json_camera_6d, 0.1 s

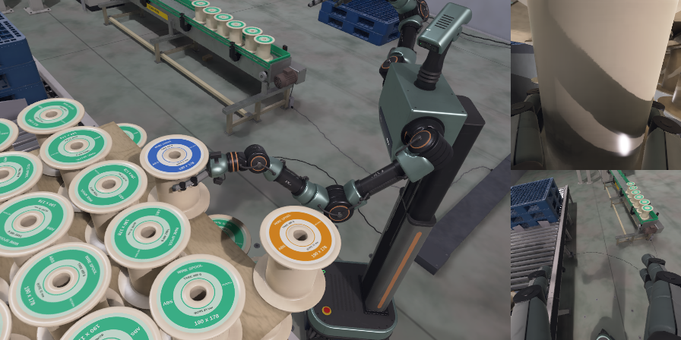R 287 -694 1598, -54 5 84, 79 -29 53, 126, tips 0 -75 146, 12 74 147, -12 74 147. L -226 -1 1100, -98 14 -14, 20 66 -72, 126, tips 0 73 145, 12 -70 147, -12 -71 147. Camera 2112, 6 -74 -67
{"right": {"position": [0.287, -0.694, 1.598], "rotation": [-0.275, -0.954, -0.117, 0.795, -0.294, 0.531], "gripper": 0.126, "thumb": [0.000, -0.075, 0.146], "index": [0.012, 0.074, 0.147], "middle": [-0.012, 0.074, 0.147]}, "left": {"position": [-0.226, -0.001, 1.100], "rotation": [0.007, 0.735, 0.678, 0.196, 0.664, -0.722], "gripper": 0.126, "thumb": [0.000, 0.073, 0.145], "index": [0.012, -0.070, 0.147], "middle": [-0.012, -0.071, 0.147]}}

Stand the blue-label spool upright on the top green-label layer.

{"right": {"position": [0.288, -0.694, 1.598], "rotation": [-0.274, -0.954, -0.118, 0.794, -0.294, 0.532], "gripper": 0.126, "thumb": [0.000, -0.075, 0.146], "index": [0.012, 0.074, 0.147], "middle": [-0.012, 0.074, 0.147]}, "left": {"position": [-0.226, -0.001, 1.100], "rotation": [0.007, 0.735, 0.678, 0.196, 0.663, -0.722], "gripper": 0.111, "thumb": [0.000, 0.059, 0.150], "index": [0.012, -0.061, 0.150], "middle": [-0.012, -0.060, 0.150]}}
